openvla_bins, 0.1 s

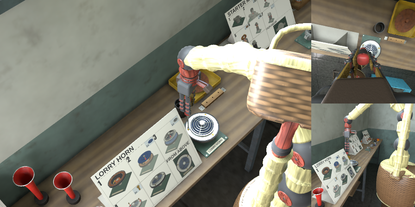R 130 8 1575, 5 58 81, 55 -69 46, 30. Base. Camera 1552, -7 -57 -82

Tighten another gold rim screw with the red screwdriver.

128 129 130 128 128 128 1 128 128 128
